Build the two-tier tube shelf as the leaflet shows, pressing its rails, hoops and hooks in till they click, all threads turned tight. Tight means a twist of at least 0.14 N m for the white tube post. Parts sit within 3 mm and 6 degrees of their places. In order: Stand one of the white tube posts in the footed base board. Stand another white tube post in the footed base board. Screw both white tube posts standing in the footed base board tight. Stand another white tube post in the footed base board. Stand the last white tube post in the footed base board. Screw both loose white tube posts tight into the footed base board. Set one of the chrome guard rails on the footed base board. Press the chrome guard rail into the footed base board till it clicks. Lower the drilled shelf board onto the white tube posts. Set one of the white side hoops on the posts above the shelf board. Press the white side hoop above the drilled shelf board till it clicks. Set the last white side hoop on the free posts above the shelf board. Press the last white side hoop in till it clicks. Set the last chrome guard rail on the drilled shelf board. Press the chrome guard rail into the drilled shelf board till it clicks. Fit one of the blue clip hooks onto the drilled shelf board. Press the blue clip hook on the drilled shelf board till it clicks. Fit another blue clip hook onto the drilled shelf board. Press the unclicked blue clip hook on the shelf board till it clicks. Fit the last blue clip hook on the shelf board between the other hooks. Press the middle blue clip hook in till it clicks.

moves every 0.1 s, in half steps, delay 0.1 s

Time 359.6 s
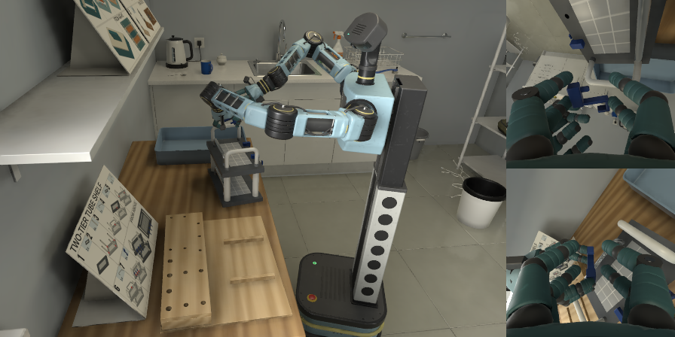C529 R483626608419554476529571564027t519479631i519521631m481521631r481479631e568575682 L479637594523573564403525506043t518530631i519471631m481469631r481531631e525600509

Lm500534488
hold
Lr500468489
Lr500467489
Lm500535487
hold
R494504498 Lr500466489
R479514492499500502500 Lr500466488
R468524488499498504500 Lm500536487
R462526486
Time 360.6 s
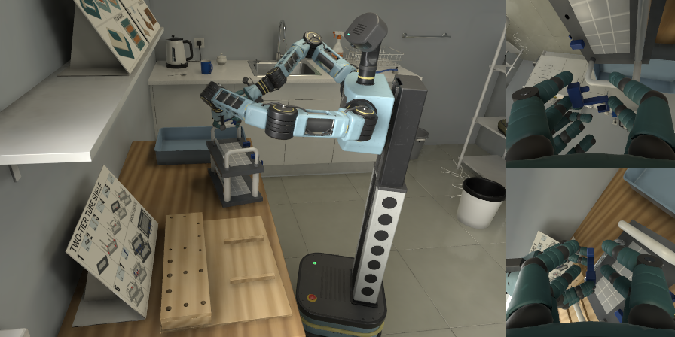C529 R480628607419554476528571564027t519479631i519521631m481521631r481479631e566576681 L479637594523573564403525506043t518530631i519471631m481469631r481531631e525600509

R466524489t500505500i500495500m500496500r500505500 Lm500536486r500465488
R470522490
R477516492t500506500m500496500 Lm500537486
R487510495t500506500i500495500m500496500r500505500 Lr500464487
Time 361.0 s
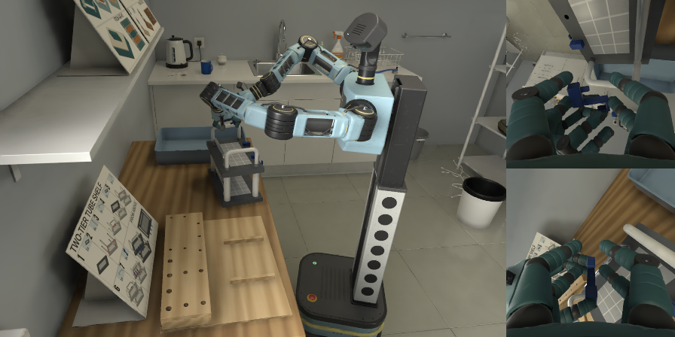C529 R474632605419553475527572564017t519484631i519517631m481518631r481483631e562579678 L479637594523573564403525506043t518530631i519471631m481469631r481531631e525600509

Rt500506500m500496500
Rt500506500i500495500m500496500r500504500 Lm500537485
Rt500506500i500495500m500496500r500505500
Rt500506500i500495500m500496500 Lm500538485r500463487
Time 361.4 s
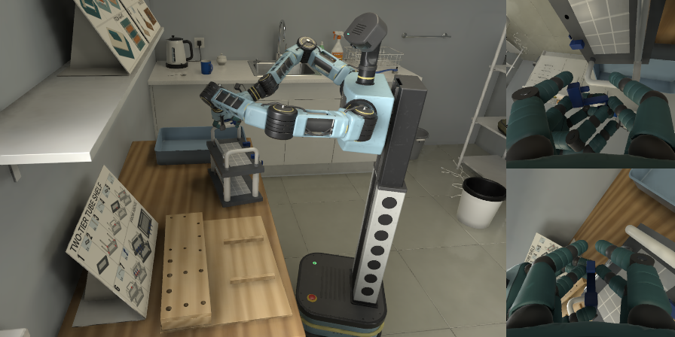C529 R473633605419553475527572564005t519491631i519512631m481514631r481488631e561580677 L479637594523573564403525506043t518530631i519471631m481469631r481531631e525600509

Ri500495500m500496500r500505500 Lr500463486
Rt500503500i500495500m500496500r500499500
Ri500495500m500501500r500499500 Lr500462486
Rt500503498i500497498m500497498r500505498
